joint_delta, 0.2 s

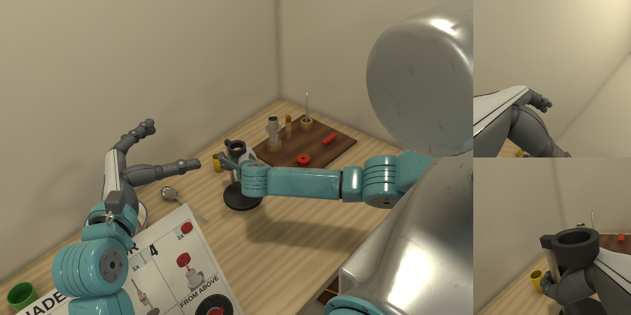R joints 41 2 -40 56 -36 -63 145, 674 -169 92, 79 18 -59, 22 -97 0, 0, tips 15 42 123, 24 48 125, 6 50 124. L joints 28 30 -2 125 81 -53 63, 447 115 457, -4 -100 -5, -99 5 -12, 96, tips 15 12 123, 21 -106 124, 4 -106 125. Torso joints 402. Base. Camera -16 375 857, 58 -49 -65, -71 -70 -10

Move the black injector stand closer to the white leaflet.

R524487505470503507495501t502513495i498494497m499497498 L499500501501501500500500 B500500500
